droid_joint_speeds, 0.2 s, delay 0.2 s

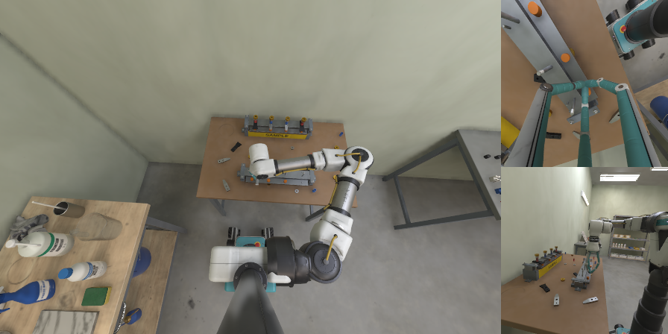R joints 90 34 -98 132 83 -84 -19, 417 -33 72, 0 -1 -100, -46 89 -1, 0, tips 0 -3 199, 5 3 199, -4 4 199. Torso joints 377. Base. Camera 58 -4 1029, 41 1 -91, 2 -100 0

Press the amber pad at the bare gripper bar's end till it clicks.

[0.00, -0.08, 0.01, -0.04, 0.01, -0.01, 0.04, 1.00, 0.000, 0.000, 0.000, 0.000, 0.000, 0.000, 0.000, 0.000, 0.000, 0.000, 0.000, 0.000, 0.00]
